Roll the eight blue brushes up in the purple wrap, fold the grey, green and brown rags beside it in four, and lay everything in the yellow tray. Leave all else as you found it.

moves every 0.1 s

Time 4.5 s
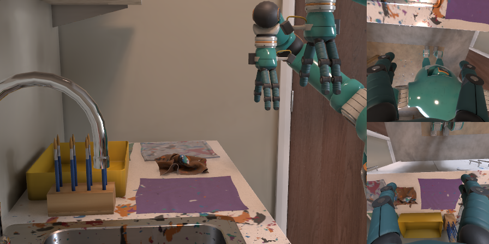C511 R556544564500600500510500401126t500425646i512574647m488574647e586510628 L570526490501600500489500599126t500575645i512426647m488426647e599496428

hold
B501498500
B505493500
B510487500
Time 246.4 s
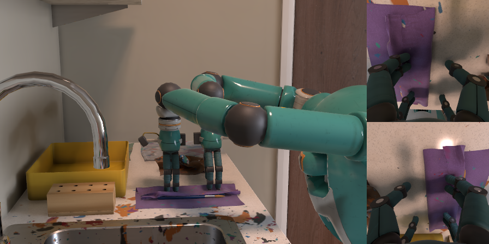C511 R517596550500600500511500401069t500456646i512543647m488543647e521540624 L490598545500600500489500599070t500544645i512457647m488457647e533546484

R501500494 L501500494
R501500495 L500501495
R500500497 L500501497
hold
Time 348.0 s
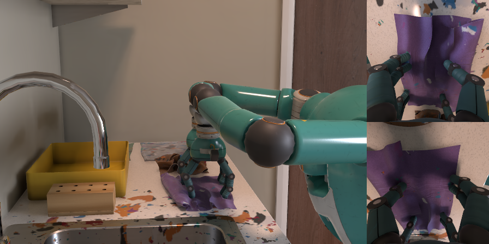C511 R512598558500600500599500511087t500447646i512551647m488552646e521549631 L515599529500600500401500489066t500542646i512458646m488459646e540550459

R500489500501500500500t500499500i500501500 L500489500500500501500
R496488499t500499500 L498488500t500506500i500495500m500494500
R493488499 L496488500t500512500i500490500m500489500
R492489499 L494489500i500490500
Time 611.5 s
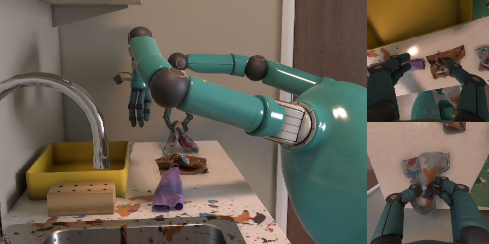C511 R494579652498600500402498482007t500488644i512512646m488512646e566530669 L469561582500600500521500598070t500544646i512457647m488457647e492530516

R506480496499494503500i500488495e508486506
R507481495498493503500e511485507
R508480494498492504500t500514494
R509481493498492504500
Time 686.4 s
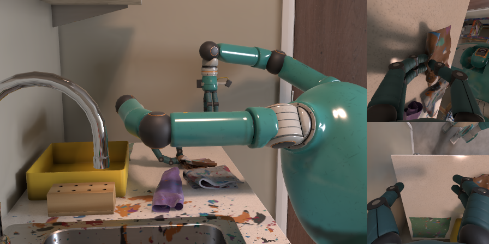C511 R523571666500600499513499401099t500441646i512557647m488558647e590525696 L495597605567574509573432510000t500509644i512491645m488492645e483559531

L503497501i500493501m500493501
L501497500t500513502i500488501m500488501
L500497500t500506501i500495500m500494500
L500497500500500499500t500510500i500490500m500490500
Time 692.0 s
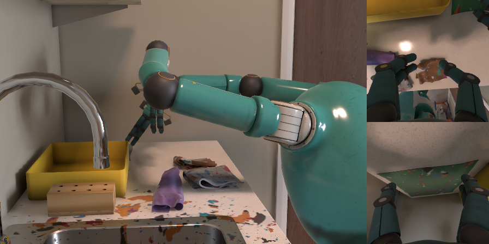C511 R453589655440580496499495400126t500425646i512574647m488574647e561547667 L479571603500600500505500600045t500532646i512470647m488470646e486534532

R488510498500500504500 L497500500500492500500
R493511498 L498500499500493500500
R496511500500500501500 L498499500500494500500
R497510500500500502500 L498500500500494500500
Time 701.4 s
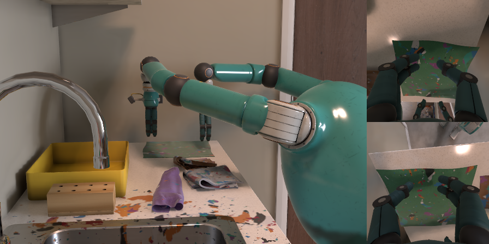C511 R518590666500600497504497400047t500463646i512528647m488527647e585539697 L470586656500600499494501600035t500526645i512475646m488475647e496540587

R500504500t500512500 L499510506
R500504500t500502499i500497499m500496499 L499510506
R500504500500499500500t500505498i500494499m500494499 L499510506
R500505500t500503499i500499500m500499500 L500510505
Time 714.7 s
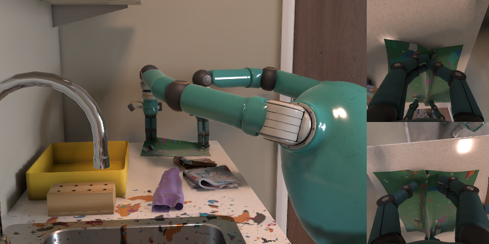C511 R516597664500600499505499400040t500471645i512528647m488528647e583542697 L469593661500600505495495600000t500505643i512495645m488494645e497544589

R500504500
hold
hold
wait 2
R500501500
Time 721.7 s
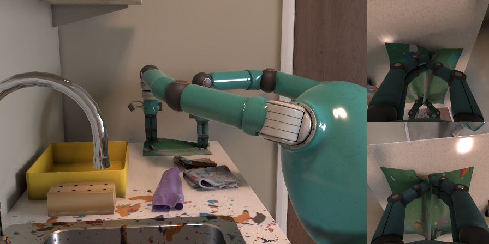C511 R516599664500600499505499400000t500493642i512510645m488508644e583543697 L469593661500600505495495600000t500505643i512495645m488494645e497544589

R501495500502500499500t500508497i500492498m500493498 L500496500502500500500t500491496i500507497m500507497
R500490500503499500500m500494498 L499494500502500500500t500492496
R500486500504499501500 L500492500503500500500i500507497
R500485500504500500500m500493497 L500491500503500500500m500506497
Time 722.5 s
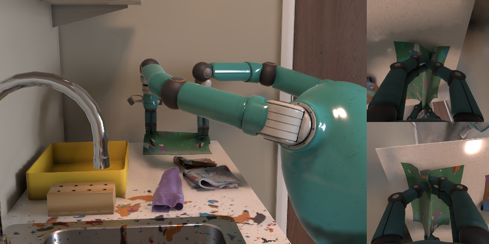C511 R516588665500600510506510401000t500492643i512509645m488508645e582536693 L469586661499599514495486599000t500505643i512495645m488494645e494542584

R500483501507500500500 L499486501506500500500t500492496m500507497
R500482502508500500500t500508497 L500484501507500500500
R500483502508500500500m500493497 L500484501507500500500
R500483502508500501500e499485492 L500483502507500500500
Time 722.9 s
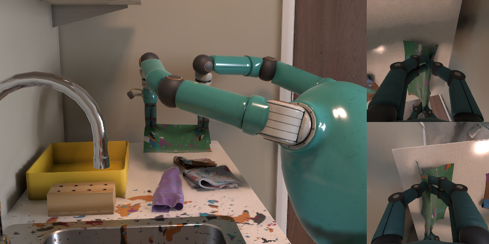C511 R516580666500598521505521402000t500492643i512509645m488508646e580531690 L469579662499597523495477597000t500505643i512495645m488493645e492540579

R500484503508500501500i500492497e500484492 L499484503507500500500
R500485502508500500500t500509496e500484491 L499485503507500500500
R500488503508500500500e500485491 L500488503507500500500
R500491504508500500500e501486492 L499491504507500500500
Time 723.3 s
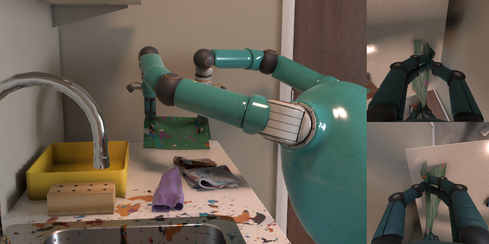C511 R516574667499594533505533406000t500492644i512509645m488508646e580524686 L469572663498594534495466594000t500505643i512495645m488493645e490538575

R500495506508500500500e501490494 L499496506507500500500
R499496508508500500500e501492495 L499497508507500501500
R499498509507500500500 L499498508507500501500
R499497508507500501500 L499497508507500500500
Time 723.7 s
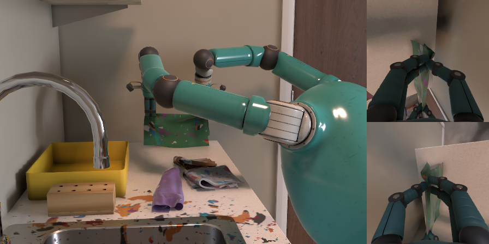C511 R516572670499590543505543410000t500492644i512509645m488508646e580520684 L468571667498590543495457590000t500505643i512495645m488493645e489539573

R500498507507500501500 L498497507507500500500
R500499506505500500500 L499498506506500500500
R499499505504500500500e501495497 L499499505505500500500
R499499504e501493496
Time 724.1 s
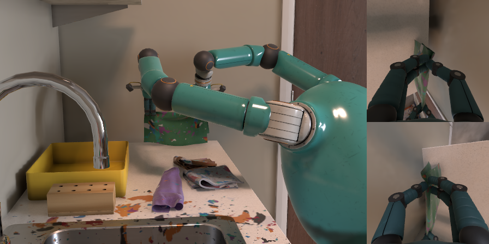C511 R516571673498586551505551414000t500492644i512508645m488508646e580519683 L468570670498586551495449586000t500504643i512495645m488493645e488541571

Re501497499
L500500500
hold
hold
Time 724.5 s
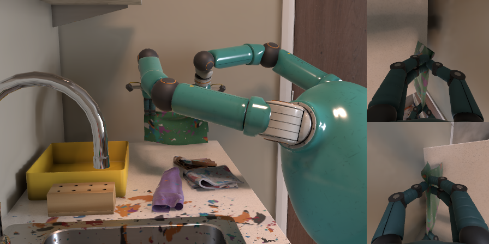C511 R516571674498586551505551414000t500492644i512508645m488508646e580518682 L468570670498586552495448585000t500504643i512495645m488493645e488541571

hold
hold
hold
hold
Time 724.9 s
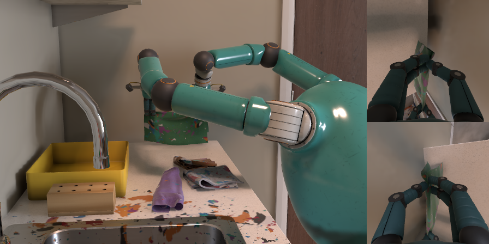C511 R516571674498586551505551414000t500492644i512508645m488508646e580518682 L468570670498586552495448585000t500504643i512495645m488493645e488541571

hold
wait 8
R501503499501500500500 L500503499
R501506498502500500500 L500506498501500500500
R500509497502500500500 L500509497502500500500
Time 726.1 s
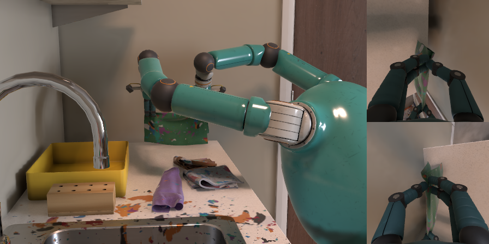C511 R516572673498585552504552415000t500492644i512508645m488508646e580519682 L468571669498585552496448585000t500504643i512495645m488493645e487542570

R500509496502499500500 L500510496503500501500
R501510496503499500500 L500511495503500501500
R501510496503500500500 L500511495503500500500
R501510494502500500500 L500510494
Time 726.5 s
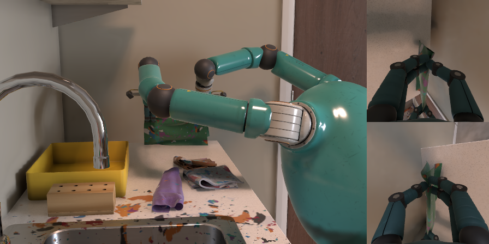C511 R516576672497583556505556417000t500492644i512508645m488508645e578520681 L468575668497583556496444583000t500504643i512495645m488493645e485545564

R501510493502500500500 L501511493502500500500
R502511492502500500500 L501511492503500500500
R502511491502500500500 L501511490503500500500
R501510490502500500500 L501510490502500500500
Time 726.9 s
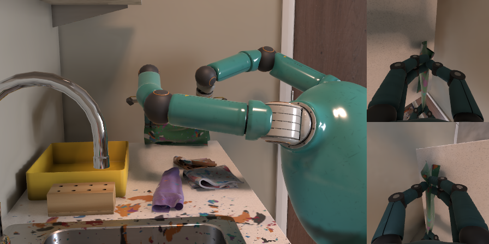C511 R517581668497581558505558419000t500492644i512508645m488508645e576522679 L469580664497581559496441581000t500504643i512495645m488493645e483549558

R501510490502500500500 L501511490502500500500
R502510490502500500500 L501511490502500500500
R502510490503500500500e493502491 L501511490502500500500
R502510490e493498488 L501510490502500500500
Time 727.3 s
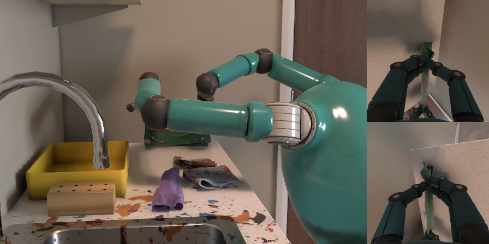C511 R517585664497579561505561421000t500492644i512508645m488508645e573524676 L469585660496579561496439579000t500504643i512495645m488493645e482552551

R502509489502500500500e495495488 L501510490503500500500
R502508489502500501500e494497488 L501509489503500500500
R502509489503500500500e493499487 L500510489502500500500
R502509490e494500489 L501510489502500500500
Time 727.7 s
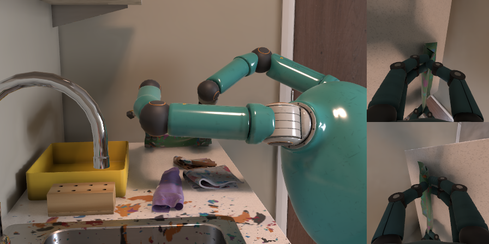C511 R518589659497576564505564424000t500492644i512508645m488508645e570522671 L470589655496577564496436577000t500504643i512495645m488493645e482554544

R502509489502500500500 L501509489502500500500
R502509489502500500500 L501508489502500500500
R502508489502500500500 L501508489502500500500
R502507490 L501508489502500500500
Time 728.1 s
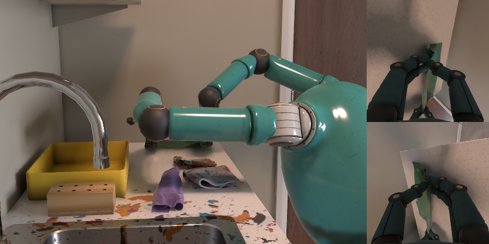C511 R518593655497574567504567426000t500492644i512508645m488508645e567524666 L471593650496575566496433575000t500504643i512495645m488493645e482556538

R502507490501500500500 L501508490
R502507490501500500500 L500507490501500500500
R501506490 L500506490
R501505491 L500505491
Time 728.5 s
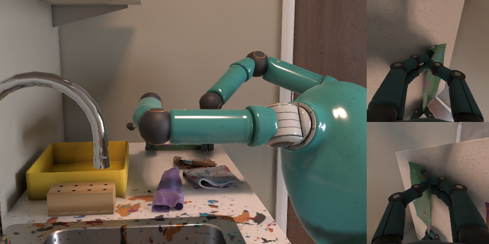C511 R519596650497574568504568427000t500492644i512508645m488508645e565526663 L471596646496573568496432573000t500504643i512495645m488493645e483557532

R501504493501500500500 L500505494
R501502497 L500503497
R501501499
hold
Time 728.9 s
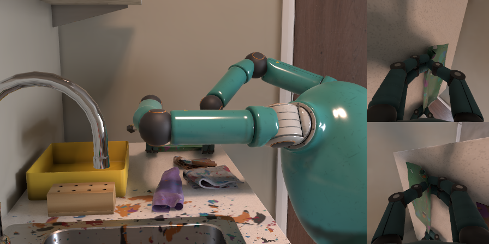C511 R519597648497573568504568427000t500492644i512508645m488508645e564526662 L471597644496573568496432573000t500504643i512495645m488493645e483557531

hold
R500499501t500509496 L499498502
R500498502t500505497i500496498m500496498 L499497503t500496498i500504499m500504498
R500497503t500496500i500503500m500503500 L499496504t500506501i500495501m500496500
R500497503t500493502i500506501m500506501 L499497504501500500500t500509502i500493501m500495501
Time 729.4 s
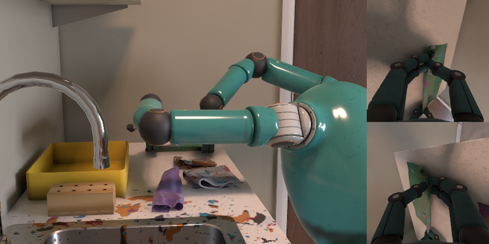C511 R519596649497573568504568427000t500491643i512509645m488508645e565526662 L471597645496574568496432573000t500506643i512494645m488492646e483557531

R500497502t500486502i500512501m500513501 L500497502t500517502i500485501m500487501
R499496501t500492502i500507501m500507501 L501498501t500507501i500494501m500494501
R499496500t500490500i500510500m500510500 L500497500t500510500i500490500m500490500
R500497499t500494500i500507500 L500497500t500507500i500492500m500492500
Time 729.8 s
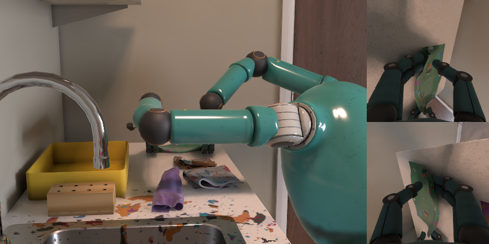C511 R519595649497573568504568427022t500479646i512519646m488519646e565525662 L471595645496573568496432573019t500519645i512483646m488483646e483557532

R500498497i500505500m500505500e501495497 L500497497
R500498494e500493492 L501498494
R500498492e500492490 L501498492m500499500
R501497492e500492489 L500497492
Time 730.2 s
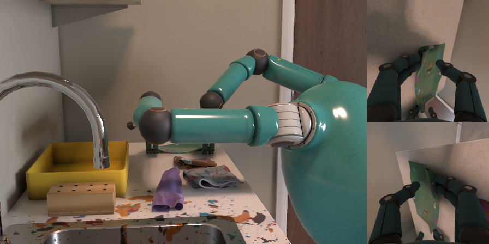C511 R519594647497573568504568427031t500475646i512524646m488523646e565523660 L471594643496573568496432573032t500525645i512476646m488476647e483556530

R501492493e501492492 L500492493
R501489493e502493495 L500489493
R500486495 L500485494
R500485497499500500500t500496500i500504500m500505500 L501485496499500500500t500505500i500496500m500496500
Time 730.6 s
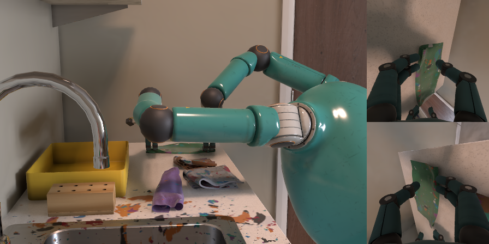C511 R520590644497573568504568427031t500475646i512524646m488523646e566520657 L471590640496573568496432573032t500525645i512476646m488476647e484554527

R499486501496500500500t500493500i500507500m500507500 L501487501496500500500t500507500i500494500m500493500
R499490505493500500500 L501491504493500499500m500494500
R499490508490500500500 L501492506490500499500
R499489509488500499500 L501491507488499499500
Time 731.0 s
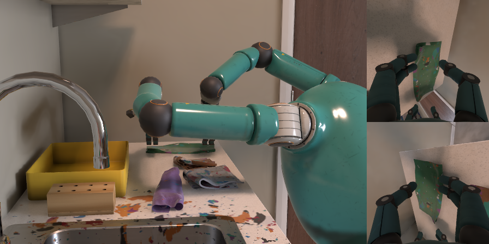C511 R519584646497579561504561421044t500469646i512530646m488530646e569517663 L472585641497579561495439579044t500531645i512470646m488470647e483551532

R499489509487499499500 L502491508487499500500i500499500
R498491510487499500500 L502492508486500500500
R498494512487500500500 L502495510486500499500
R497496513486501499500 L502497512487500499500
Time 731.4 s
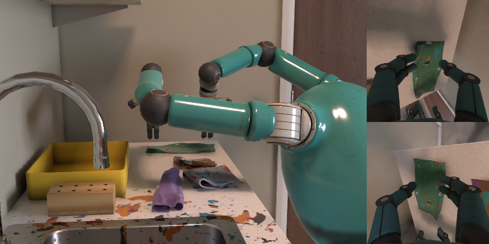C511 R519581650497590544506544410045t500468646i512531646m488530646e575517673 L472582644498590544494456590045t500532645i512470646m488469647e483546547

R497497514486500499500 L501498514487500500500
R497498515486500500500e513505522 L501497515486500500500
R497498515487500499500 L502498515486500500500
R497498515488500499500 L502498514488500500500
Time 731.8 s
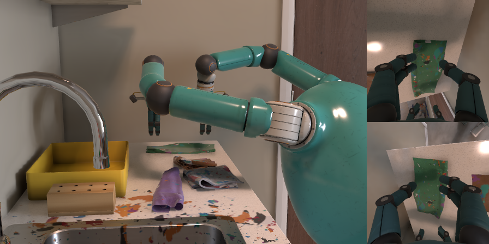C511 R517580656499597524506524403045t500468646i512531646m488530646e580520683 L473581650499597524494476597045t500532645i512470646m488469647e486542565

R497499512490500500500 L501500512490499500500
R497499509492500500500 L501499509492500500500
R499500505495500500500 L501499505495500500500
hold
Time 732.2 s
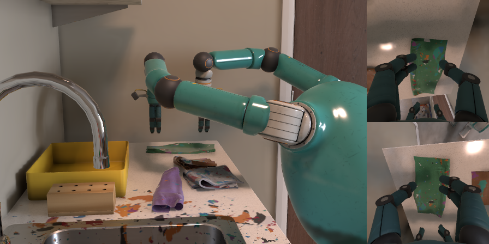C511 R516580660499599511506512401045t500468646i512531646m488530646e582523688 L473581654499599512494488599045t500532645i512470646m488469647e490540576

hold
hold
R502497501 L501500500500497500500t500499500m500501500
R505494502499500499500 L503500501499493500500
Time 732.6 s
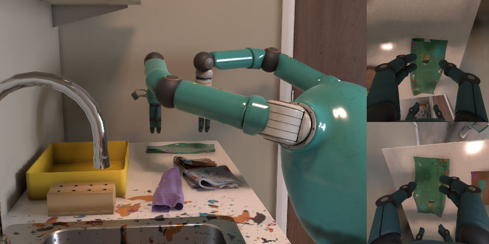C511 R517579660499599512506512401045t500468646i512531646m488530646e583523688 L474581654499599512492488599045t500532645i512470646m488469647e490540576

R508492503498500499500 L505500501499490500500
R510491504498500500500 L506501501499488499500
R511489504497500500500 L505501501499486499500
R511489504497500500500 L506500502499485499500
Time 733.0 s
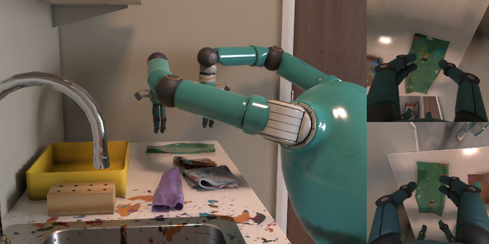C511 R521575661499600508506508401045t500468646i512531646m488530646e587522691 L476581654498599510474490596044t500531645i512470646m488470647e491539577

R511489505497500500500 L507500501498485500500
R510489504497500500500 L507501501498485500500
R509490504 L507501502499485499500
R507492503498500499500 L507501501499485499500
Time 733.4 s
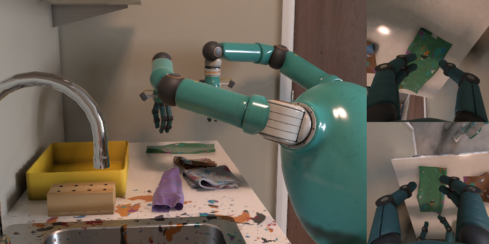C511 R525570663499600504506504400045t500468646i512531646m488530646e591520694 L479581655496600507453492588044t500531645i512470646m488470647e492539579

R505495502e505496501 L507501501499486499500
R502497502 L507502501499486499500e502497503
R501498501 L507504501499486499500e502496501
R501498501499500500500 L508505502499485499500e502499502
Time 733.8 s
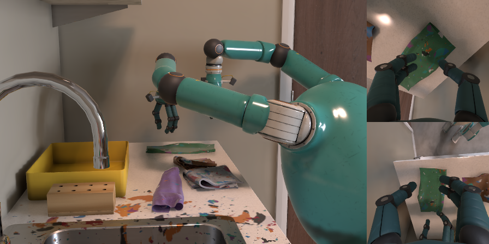C511 R527569664500600503506503400045t500468646i512531646m488530646e593519694 L482582655496600505435494575044t500531645i512470646m488470647e492537580

R502498501 L509506502499485499500
R502497501 L509505502500485499500
L509507501500484499500
R501498501499500500500 L508507501499484499500
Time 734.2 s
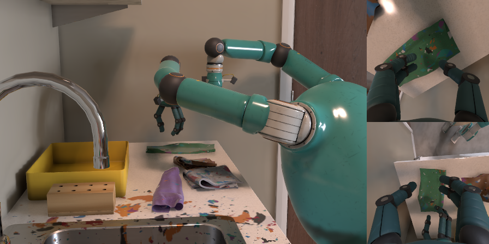C511 R528568664500600502506502400045t500468646i512531646m488530646e594519695 L486585656497600503418495558044t500531645i512470646m488470647e493538581

R501498501 L509506502499485498500
R501498501 L509506502500485498500
R501498501 L509507501500485499500
L508507501499485499500
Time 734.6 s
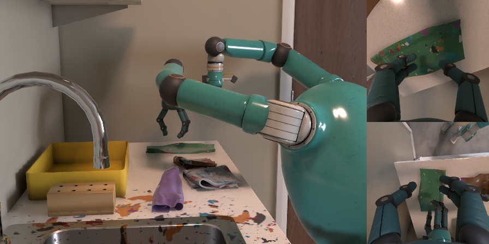C511 R528567664500600501506501400045t500468646i512531646m488530646e594519695 L490588657498600502407498537044t500531645i512470646m488470647e493539582

R501499501499500500500 L508506502499486499500
R501499501 L508506502500487499500
R501499501 L508506501500488499500
R501498501 L507505500500488499500
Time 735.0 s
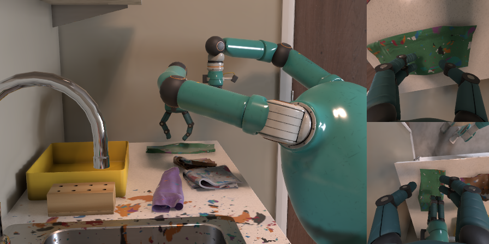C511 R528566665500600500506500400045t500468646i512531646m488530646e595519696 L493590657499600501402499518044t500531645i512470646m488470647e493540583

L506505501500489499500
L505505501500490499500
R500499500 L505504501499492499500
L504503501499494499500
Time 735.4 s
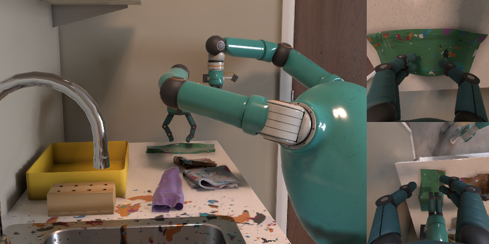C511 R529566665500600500506500400045t500468646i512531646m488530646e595519696 L496592658501600500400501502044t500531645i512470646m488470647e494541584

L502501500500496499500
hold
R500500500 L500500500
hold
hold
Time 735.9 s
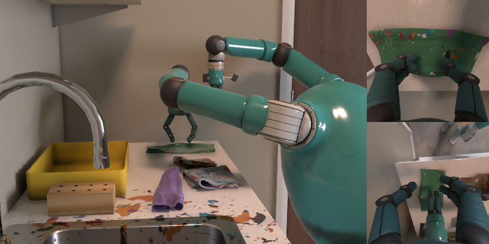C511 R529566665500600500506500400045t500468646i512531646m488530646e595519696 L496593658502600500400502499044t500531645i512470646m488470647e494541584

L500503500
L500507499
L500510499
L500509500
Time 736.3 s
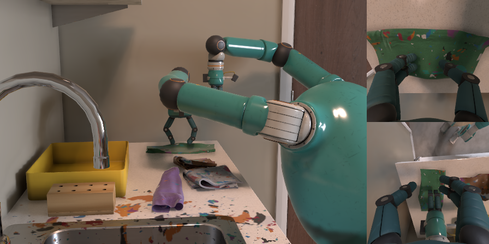C511 R529566665500600500506500400045t500468646i512531646m488530646e595519696 L496595658502600500400502499044t500531645i512470646m488470647e493543583

L500508500
L501506500
L500505500
L500504500
